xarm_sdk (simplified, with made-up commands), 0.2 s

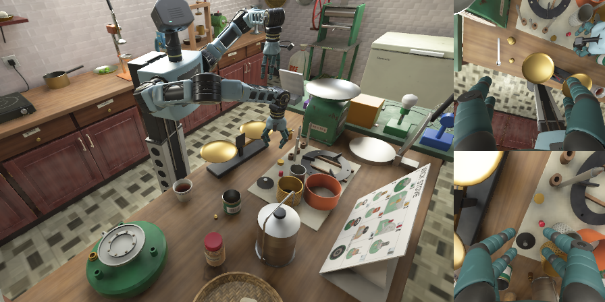R 529 -24 181, 0 0 -100, 99 11 0, 41, tips 19 -29 131, 19 29 131, -19 29 131, -19 -29 131. L 437 188 417, 0 0 -100, 0 -100 0, 112, tips 19 66 131, 19 -66 131, -19 -66 131, -19 66 131. Base. Camera 716 -891 815, -35 71 -61, 91 40 -5
right.set_servo_cartesian([529.1, -24.0, 180.5, -179.8, 0.2, 96.1])
right.set_gripper_position(313)
right.move_thumb(18.6, -28.7, 131.3)
right.move_index(18.6, 28.7, 131.1)
right.move_middle(-18.6, 28.7, 131.1)
right.move_ring(-18.6, -28.6, 131.1)
left.set_servo_cartesian([437.5, 188.1, 416.6, 179.8, 0.2, 0.0])
left.set_gripper_position(850)
left.move_thumb(18.6, 66.1, 131.0)
left.move_index(18.6, -66.1, 131.0)
left.move_middle(-18.6, -66.1, 131.0)
left.move_ring(-18.6, 66.1, 131.0)
base.move(0.0, 0.0, 0.0)

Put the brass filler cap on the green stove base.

right.set_servo_cartesian([527.7, -25.1, 181.5, -179.9, 0.0, 96.1])
right.set_gripper_position(316)
right.move_thumb(18.6, -29.0, 131.3)
right.move_index(18.6, 29.5, 131.5)
right.move_middle(-18.6, 29.5, 131.5)
right.move_ring(-18.6, -29.5, 131.5)
left.set_servo_cartesian([435.4, 186.6, 417.6, 180.0, 0.1, 0.0])
base.move(18.7, 30.0, 0.5)
